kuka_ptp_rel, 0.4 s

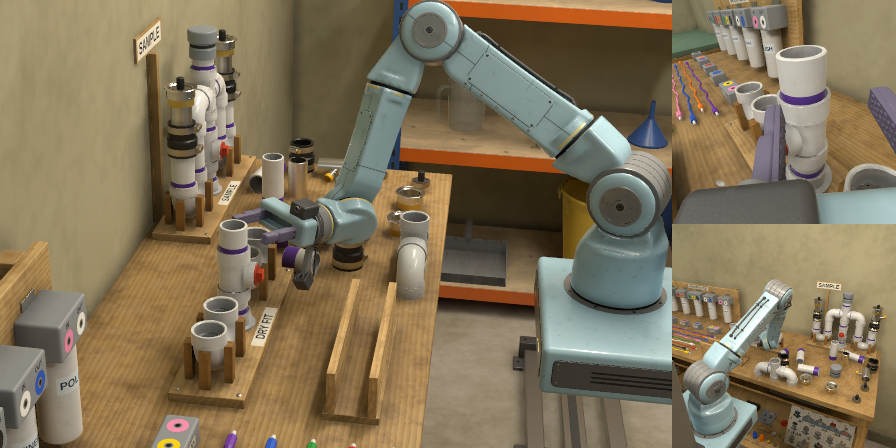R joints 19 54 25 117 -35 -87 20, 616 160 155, 56 82 12, 81 -58 10, 58. Torso joints 446. Base. Camera 320 1687 903, 11 -90 -42, -99 -14 3

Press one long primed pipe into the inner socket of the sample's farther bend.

PTP_REL {A1 -3.08, A2 -8.77, A3 -7.07, A4 6.67, A5 4.21, A6 8.03, A7 -10.71}
